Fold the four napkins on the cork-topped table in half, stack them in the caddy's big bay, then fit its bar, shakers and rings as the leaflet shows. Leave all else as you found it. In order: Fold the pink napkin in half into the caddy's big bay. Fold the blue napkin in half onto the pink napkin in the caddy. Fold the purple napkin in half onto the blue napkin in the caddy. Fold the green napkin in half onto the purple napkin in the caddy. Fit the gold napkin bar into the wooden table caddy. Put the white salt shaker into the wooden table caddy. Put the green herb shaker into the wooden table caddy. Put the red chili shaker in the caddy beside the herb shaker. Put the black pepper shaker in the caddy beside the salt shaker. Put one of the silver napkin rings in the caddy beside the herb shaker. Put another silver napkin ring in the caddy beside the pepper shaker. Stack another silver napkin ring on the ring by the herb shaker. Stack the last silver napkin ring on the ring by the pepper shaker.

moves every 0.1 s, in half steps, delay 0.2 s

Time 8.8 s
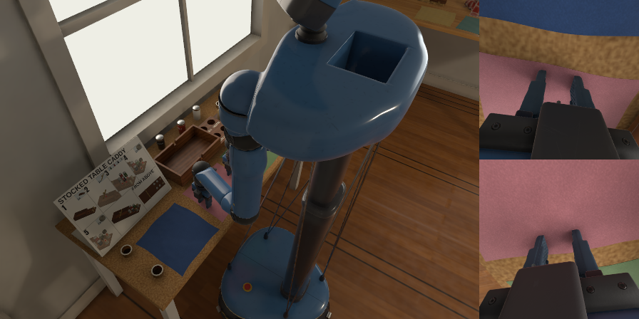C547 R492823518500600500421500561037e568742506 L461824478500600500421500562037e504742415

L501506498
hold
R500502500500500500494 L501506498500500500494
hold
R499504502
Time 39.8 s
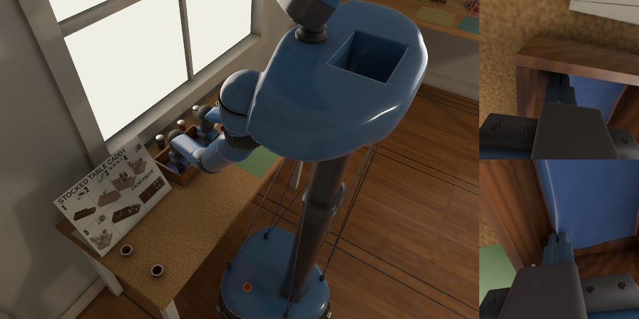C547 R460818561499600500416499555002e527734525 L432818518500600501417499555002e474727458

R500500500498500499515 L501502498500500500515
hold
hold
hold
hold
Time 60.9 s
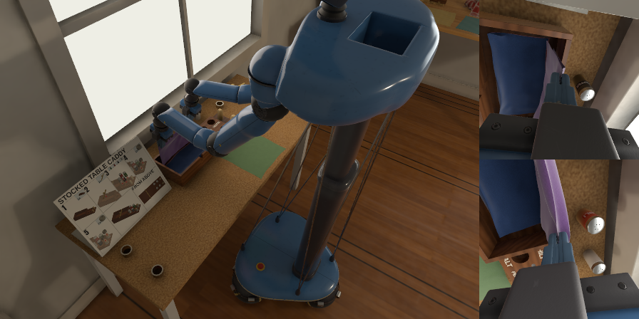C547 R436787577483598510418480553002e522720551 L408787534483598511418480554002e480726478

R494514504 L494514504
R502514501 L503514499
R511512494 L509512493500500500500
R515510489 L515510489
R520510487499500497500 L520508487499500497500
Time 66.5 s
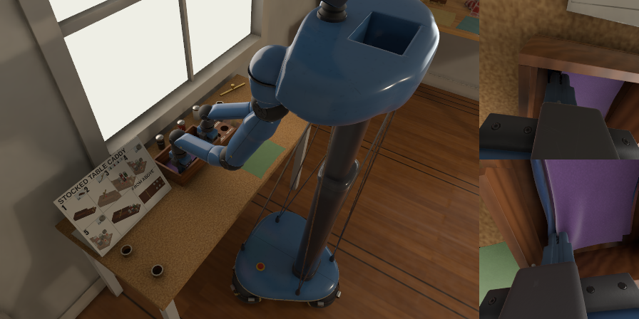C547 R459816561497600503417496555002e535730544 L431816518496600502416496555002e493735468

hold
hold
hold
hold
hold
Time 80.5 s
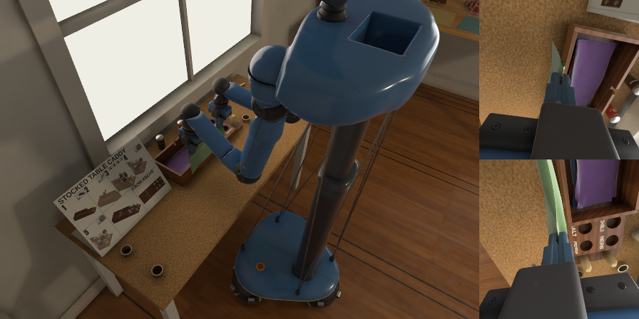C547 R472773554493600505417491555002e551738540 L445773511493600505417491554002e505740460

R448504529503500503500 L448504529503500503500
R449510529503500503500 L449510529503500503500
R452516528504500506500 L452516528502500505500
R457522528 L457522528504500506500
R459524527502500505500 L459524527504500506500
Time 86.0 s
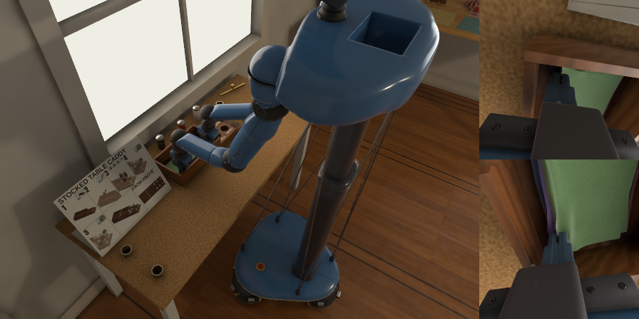C547 R459815561494600504417493555002e538732544 L432815518494600504417493555002e495736466

hold
L500498500
hold
hold
hold
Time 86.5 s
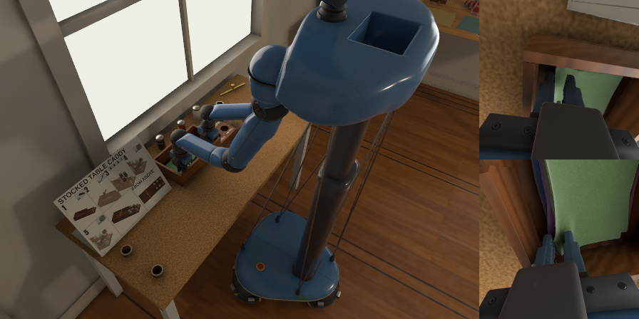C547 R459815561495600505417493555017e537731544 L432815518494600504417493555017e495736467

R500496500498500499500 L500498500499500497500
R501492498 L501492498
R501486498497500497500 L501486498497500497500
R503480499496498494500 L503484499496500494500
R502474501496498494500 L502478501497500492500
R503474499496500494500 L501474498496500494500
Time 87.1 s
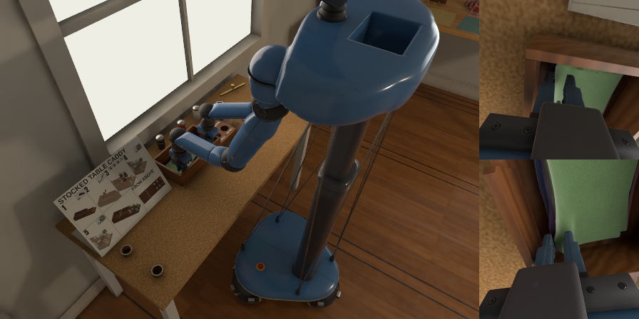C547 R460813560497600503416496555017e537731544 L432813518496600502416496555017e495736467

R501462498 L500462500497500497500
R500446500499500497500 L500446500499500497500
R500438500 L501438498
R500442500 L503440499
R501452498 L502452501
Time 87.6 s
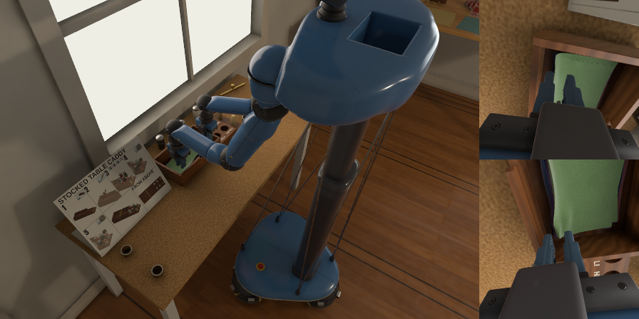C547 R460801561500600500416500554017e537731544 L432802518500600500416500555017e493735468

R500464500 L500464500
R500478500 L500478500
L500492500
hold
hold
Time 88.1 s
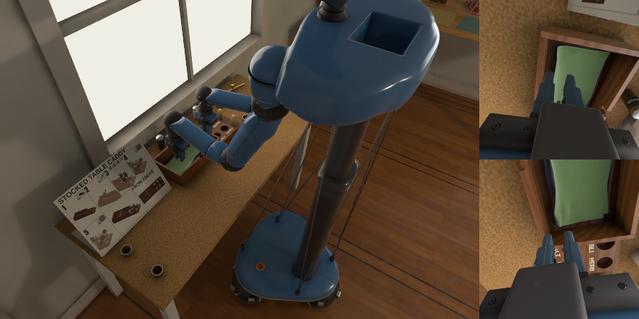C547 R460791560500600500416500554017e538732544 L432791518500600500416500555017e494736467

R500498500
hold
hold
R500498500
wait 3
B499499503
B498494510
L500498500 B496488521
B493481532
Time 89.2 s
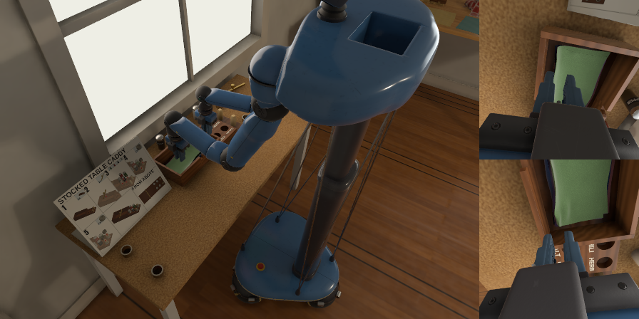C547 R460791560501600500416500554017e538732544 L432791517501600500416501554017e494735467

B491475542
B490469552
B489464560
B488460566
B487458571
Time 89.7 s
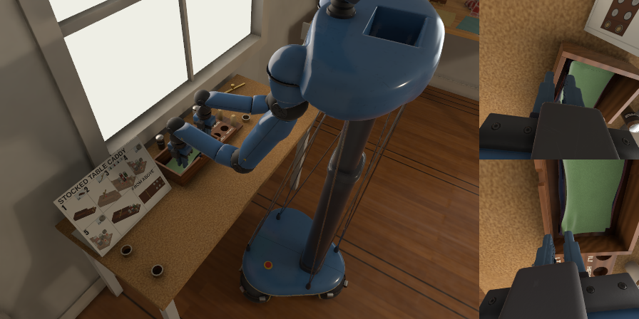C547 R459791552501600500409500542017e539732547 L437791506501600500409501542017e506735465

B487456574
B487455576
B487455576
B486456574
B487458570
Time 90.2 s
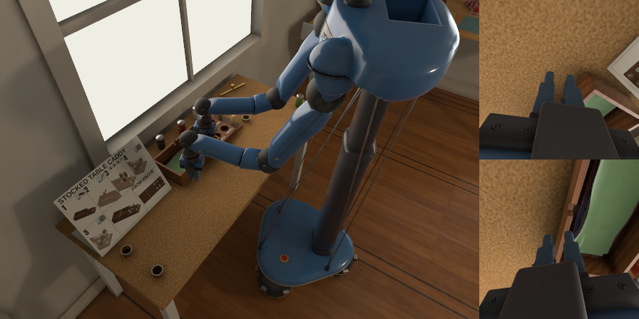C547 R461791537500600500401500515017e539732554 L453791487500600500401500516017e530735466

B488461565
B489465559
B490470551
B492476541
B494482531
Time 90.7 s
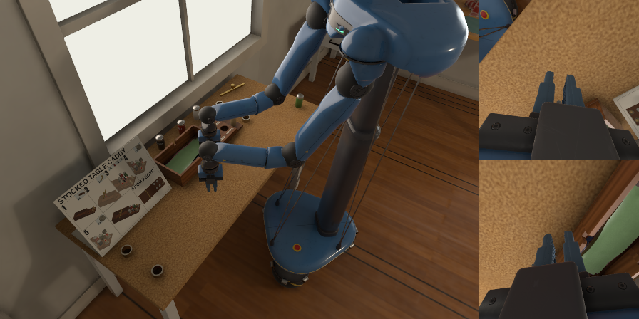C547 R467791524500600500401500489017e537732560 L472791473500600500401500489017e552735473

B496489520
B498495509
hold
hold
hold
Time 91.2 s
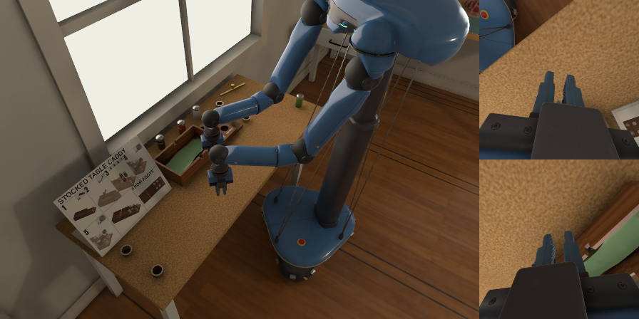C547 R470791519500600500402500479017e536732563 L481791469500600500402500479017e560735477

hold
hold
R502502501 L502502501
R500514500e500514500 L500514500e500514500
R500530500e500532500 L500530500e500532500
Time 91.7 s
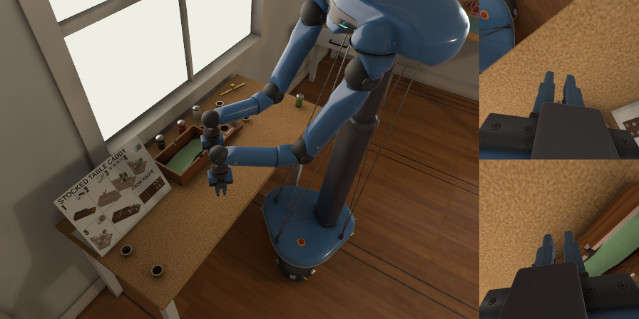C547 R470791519500600500402500479017e536732563 L480791469500600500402500479017e560735477

R500542500e500542500 L500542500e500542500
R500548500e500542500 L500548500e500542500
R500548500e500540500 L500548500e500540500
R500542500e500540500 L500542500e500540500
R500534500e500540500 L500534500e500540500
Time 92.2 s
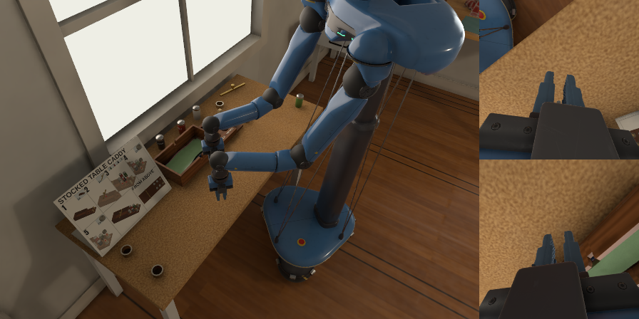C547 R470800519500600501402500479017e536740563 L480801469500600500402501479017e560744477

R500522500e500536500 L500522500e500536500
hold
hold
hold
hold
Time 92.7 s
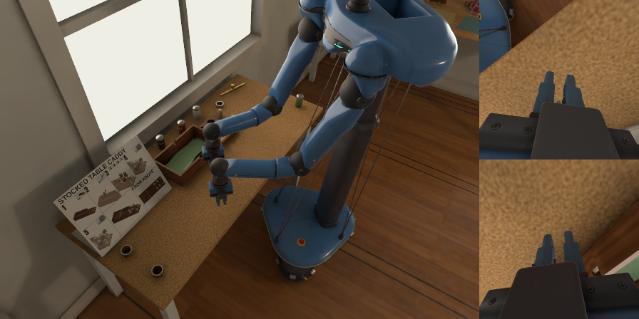C547 R470808519500600500402500479017e536749563 L480808469500600500402500479017e560753477

hold
R503496510500508500500
R506490522500516500503
R512486535500522500500
R514482545500528500505
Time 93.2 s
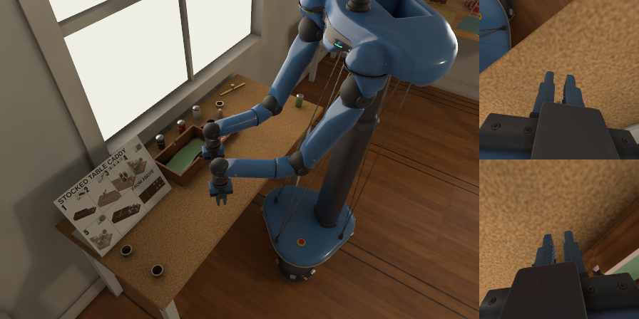C547 R470807520500600500401500483017e538750564 L480808469500600500402501479017e559753477

R514480551500534500500
R513478553500536500507
R513478553500536500500
R514480551500536500500
R516480552500536500500
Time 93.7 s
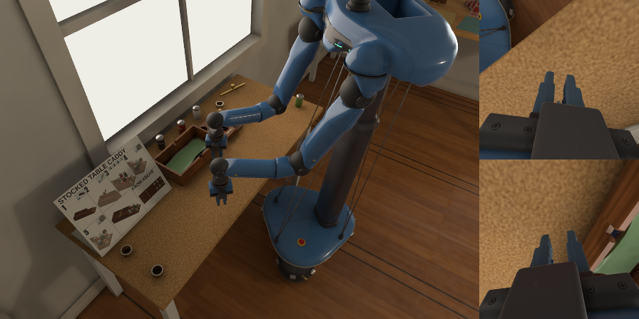C547 R473802532500600500400500510024e543753570 L480808469500600500402500479017e559752477

R515478554501534498504
R516480558501534498500
R513482564502536501500
R511484574502536501500
R513488581500536500504
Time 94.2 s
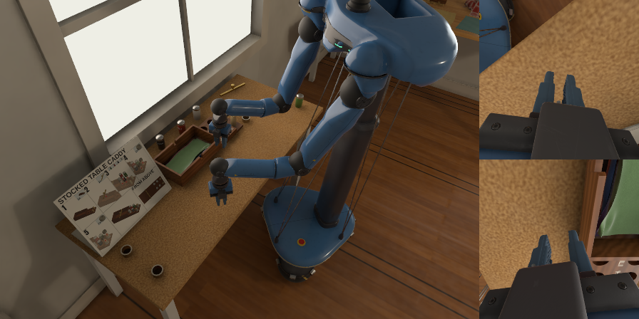C547 R477796547500600499410500543028e549756577 L480808469500600500402500479017e559752477

R512492578500536500500
R509496575501534498500
R506496576501534498500
R507498580502536501505
R506500587502536501500
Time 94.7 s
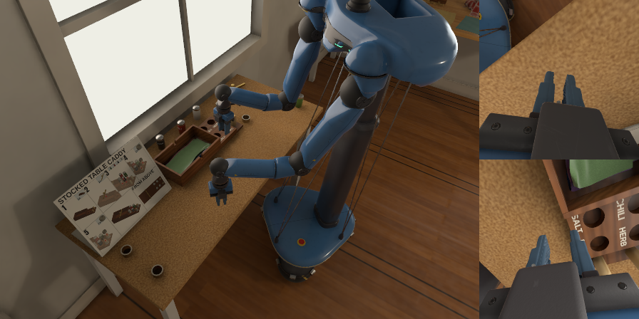C547 R480794568500600499430500571032e555758583 L480808469500600500402500479017e559752477

R507500591500536500500
R508502594501536498500
R506502593503536499504
R505502595502534501500
R505502595502534501500
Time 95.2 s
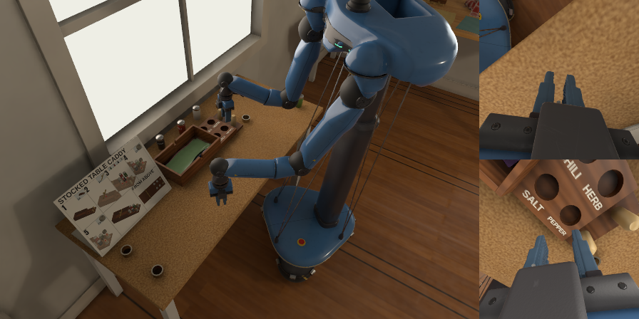C547 R482793593500600499459501591037e558759588 L480808469500600500402500479017e559753477

R505502595502536501500
R505502595502536501504
R507502595501536498500
R505502595501536498500
R505502590502534501500
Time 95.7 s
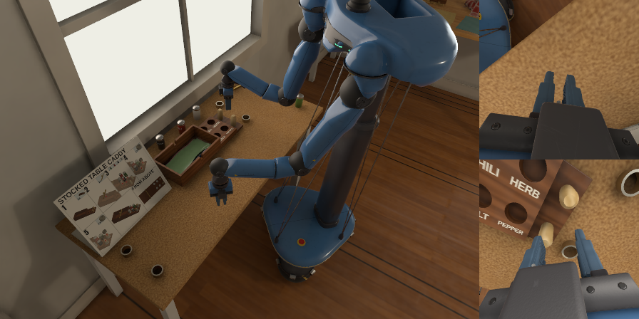C547 R484794619499600500492500600045e556758593 L480808469500600500402500479017e559753477

R505504584502534501504
R505504579502536501500
R505504578500536500500
R505506579501530498500
R505508584503526499500
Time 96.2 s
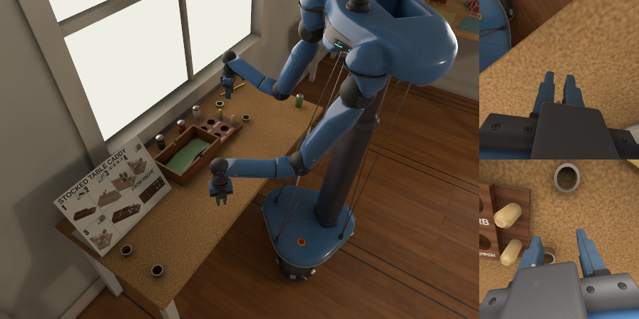C547 R485796646500600499530501595049e549755603 L480808469500600500402500479017e559753477

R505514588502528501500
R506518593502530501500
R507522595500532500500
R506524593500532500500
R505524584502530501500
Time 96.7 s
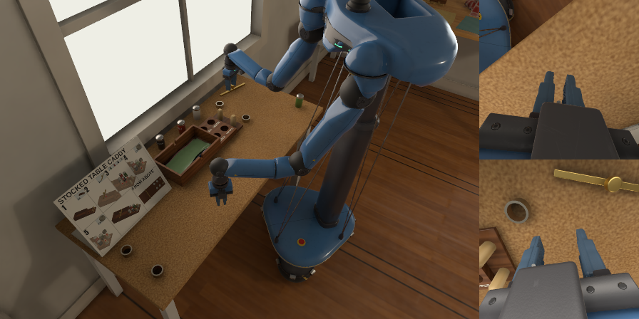C547 R487799668500600500553500585049e544751614 L480808469500600500402500479017e559753477

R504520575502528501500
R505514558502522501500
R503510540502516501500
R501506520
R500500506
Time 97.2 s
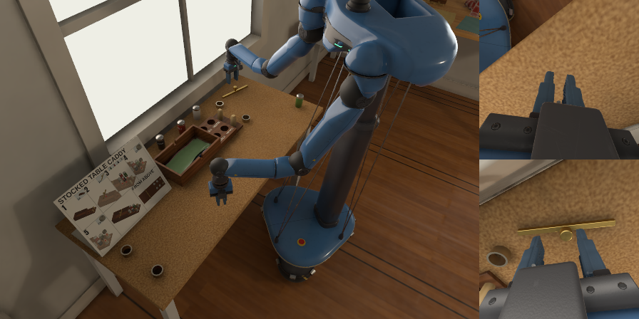C547 R488805690500600499574500567049e538742629 L480808469500600500402500479017e559753477

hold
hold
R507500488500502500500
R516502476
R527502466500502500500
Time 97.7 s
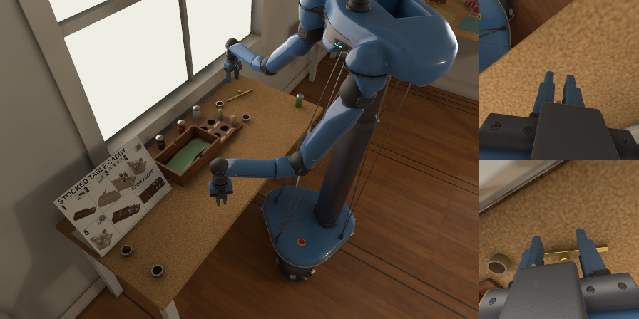C547 R488806693500600500577500564049e538740631 L480808469500600500402500479017e559753477

R534502458500504500500
R537504450500506500500
R536506452500506500500
R526514467
R513520484
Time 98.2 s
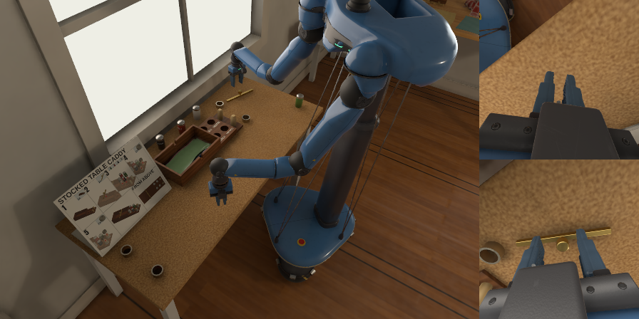C547 R496807683500600500579500561049e546749620 L480808469500600500402500479017e559752477

R504520495
R500516500
R500508500
hold
hold
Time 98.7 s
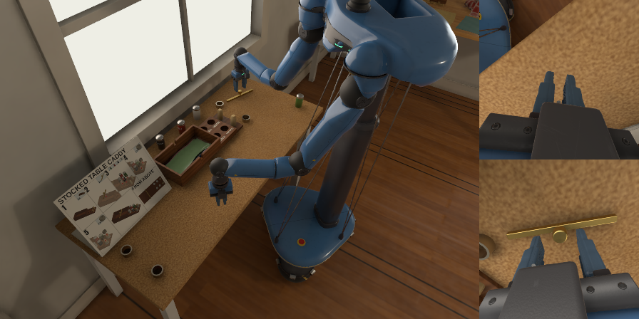C547 R499811679500600500580500560049e549752616 L480808469500600500402500479017e559752477

R500504500
R500512500500502500495
R502520501
R502524501500500500491
R502524501
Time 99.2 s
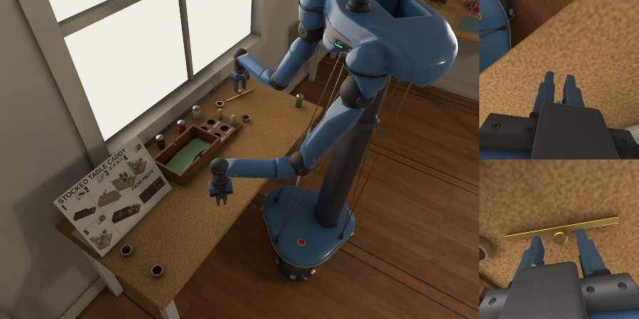C547 R499813678500600500580500560049e549752616 L480808469500600500402500479017e559753477

R502522501
R502516501
R501510498
R500506500
R500502500500500500497
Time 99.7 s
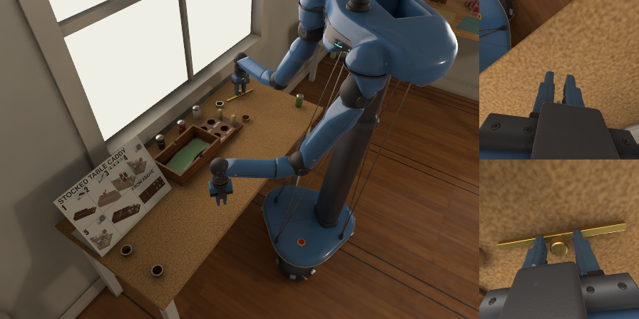C547 R500819679500600500580500560040e549752616 L480808469500600500402500479017e559753477

hold
R500498500500500500460
hold
hold
hold
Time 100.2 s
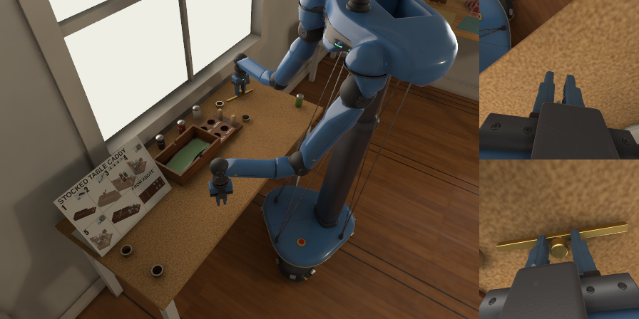C547 R500820679500600500580500560027e549752616 L480808469500600500402500479017e559753477

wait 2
R501488498
R501474498501498498500
R499456497501496498500
R498442495500494500500
R497438490500494500500
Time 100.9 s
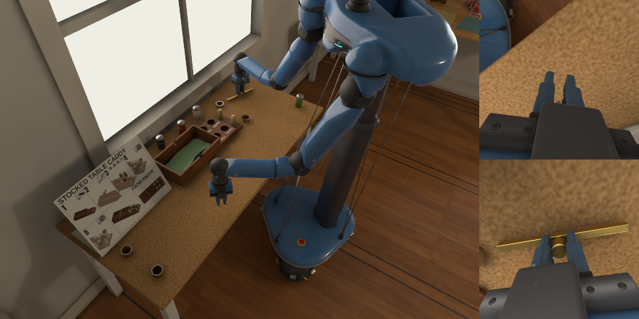C547 R500816678501600500579499561023e549752615 L480808469500600500402500479017e559753477

R497442486500494500500
R492452473500486500500
R486460460500478500500
R482468448498472499500
R478474437498470499500
